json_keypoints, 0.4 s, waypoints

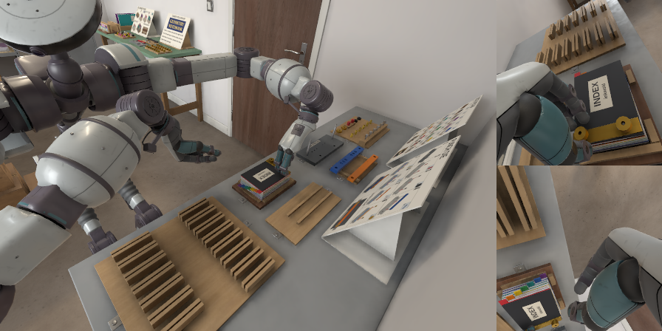R 496 216 143, 59 74 -33, -56 7 -83, 4, tips 21 41 153, 24 76 154, 9 54 93. L 655 412 76, -1 2 -100, -16 99 2, 25, tips 21 -34 153, 34 -80 155, 9 -80 155. Base. Camera 948 -196 584, -47 63 -62, 77 64 6
{"right": {"points": [425.8, 127.5, 183.2, 503.0, 215.1, 153.2, 489.7, 216.8, 133.4], "thumb": [21.0, 40.8, 153.1], "index": [23.8, 76.1, 154.5], "middle": [8.8, 54.1, 93.0]}, "left": {"points": [657.0, 409.9, 195.8, 651.6, 434.4, 76.3, 659.0, 390.1, 75.4], "thumb": [21.4, -34.2, 153.1], "index": [34.2, -79.6, 154.7], "middle": [9.3, -79.5, 154.7]}, "base": [0.0, 0.0, 0.000]}

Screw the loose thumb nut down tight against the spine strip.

{"right": {"points": [425.8, 127.8, 183.1, 503.1, 215.3, 153.0, 489.9, 217.0, 133.2], "thumb": [21.1, 40.6, 153.1], "index": [23.7, 76.2, 154.5], "middle": [8.8, 54.1, 93.1]}, "left": {"points": [654.5, 411.8, 196.7, 638.8, 426.7, 76.7, 670.8, 397.6, 76.7], "thumb": [21.4, -36.2, 153.2], "index": [34.2, -79.7, 154.8], "middle": [9.3, -80.0, 154.7]}}
